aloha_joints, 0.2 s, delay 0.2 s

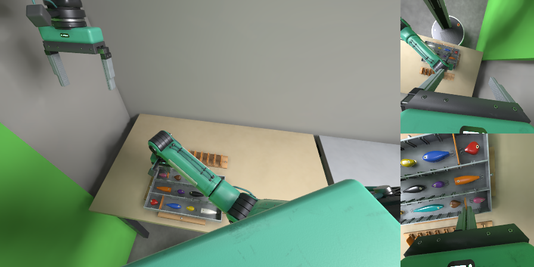R joints 22 -4 -32 82 8 -102 61, 547 -17 906, 0 0 -100, 47 88 0, 1. L joints 132 15 -131 83 140 -89 22, 583 117 1380, -24 13 -96, 41 91 2, 110. Torso joints 862. Base. Head -19 50. Camera 128 -24 1648, 60 -21 -77, -32 -95 0
[2.301, 0.259, -2.287, 1.452, 2.443, -1.554, 0.379, 1.00, 0.381, -0.066, -0.554, 1.423, 0.147, -1.779, 1.064, 0.01, 0.862, 0.000, 0.000, 0.000, -0.330, 0.880]

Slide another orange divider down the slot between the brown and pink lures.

[2.301, 0.259, -2.287, 1.452, 2.443, -1.553, 0.379, 1.00, 0.376, -0.068, -0.556, 1.421, 0.145, -1.775, 1.066, 0.00, 0.862, 0.000, 0.000, 0.000, -0.331, 0.880]
